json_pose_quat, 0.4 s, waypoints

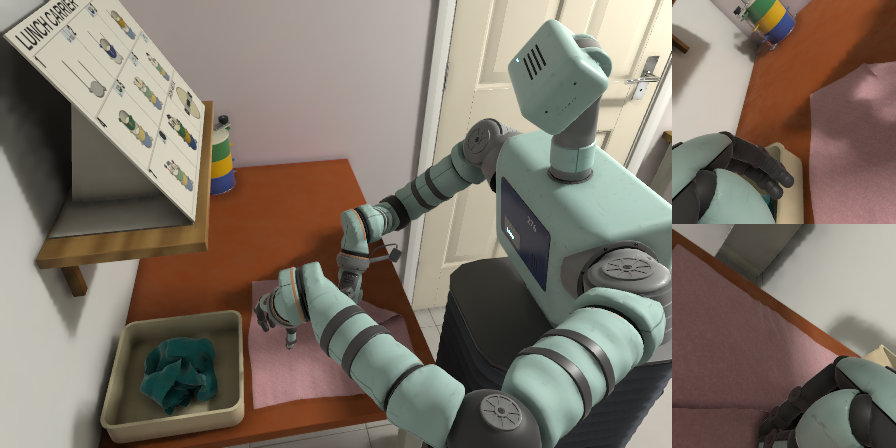R 433 -23 14, 0 1 -100, 47 89 1, 0, tips 13 32 106, 19 40 105, 3 40 106. L 571 76 116, 0 1 -100, -55 84 0, 44, tips 13 -11 104, 18 -67 105, 4 -68 105. Base. Camera 551 629 753, -11 -80 -59, -99 13 1
{"right": {"position": [0.433, -0.023, 0.014], "rotation": [0.001, -0.240, -0.971, -0.003], "gripper": 0.000, "thumb": [0.013, 0.032, 0.106], "index": [0.019, 0.040, 0.105], "middle": [0.003, 0.040, 0.106]}, "left": {"position": [0.571, 0.076, 0.116], "rotation": [0.003, -0.286, 0.958, 0.002], "gripper": 0.044, "thumb": [0.013, -0.011, 0.104], "index": [0.018, -0.067, 0.105], "middle": [0.004, -0.068, 0.105]}, "base": [0.000, 0.000, 0.000]}

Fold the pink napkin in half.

{"right": {"position": [0.431, -0.024, 0.017], "thumb": [0.013, 0.041, 0.103], "index": [0.018, 0.038, 0.104], "middle": [0.004, 0.036, 0.104]}, "left": {"position": [0.571, 0.075, 0.116]}}
